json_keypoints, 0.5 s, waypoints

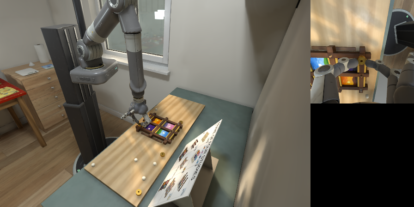R 384 -127 71, 0 0 -100, -92 39 0, 17, tips 0 -23 158, 30 125 156, 0 18 160, -30 126 156. Base. Camera 622 -885 729, -15 83 -54, 98 19 1
{"arm": {"points": [384.3, -127.3, 191.1, 401.4, -134.8, 71.1, 367.2, -120.2, 71.1], "thumb": [0.0, -22.7, 158.3], "index": [30.3, 125.4, 156.4], "middle": [0.0, 17.7, 159.9], "ring": [-30.3, 126.1, 155.6]}, "base": [0.0, 0.0, 0.000]}

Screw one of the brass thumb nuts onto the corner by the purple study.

{"arm": {"points": [382.9, -129.3, 188.1, 393.4, -133.6, 68.1, 372.4, -124.6, 68.1], "thumb": [0.0, -10.7, 151.9], "index": [30.3, 127.3, 154.5], "middle": [0.0, -1.0, 150.2], "ring": [-30.3, 125.2, 156.2]}, "base": [0.1, 0.0, 0.000]}
